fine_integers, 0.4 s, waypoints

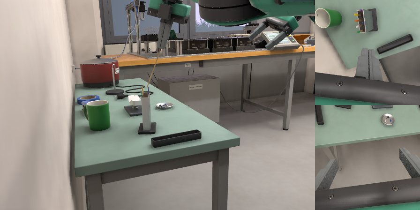R 501 -413 282, 69 32 -65, 60 -75 27, 110. L 741 -68 294, 31 -5 -95, -94 -13 -30, 0. Camera 395 625 318, 45 -85 -27, -89 -46 -5
50055,-41328,28171,-26078,-10949,-13025,11000,74064,-6801,29386,-22111,19499,-4043,3

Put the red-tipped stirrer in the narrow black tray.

50055,-41321,28166,-26083,-10958,-13037,11000,70375,-7049,24504,-18913,19979,-2138,41
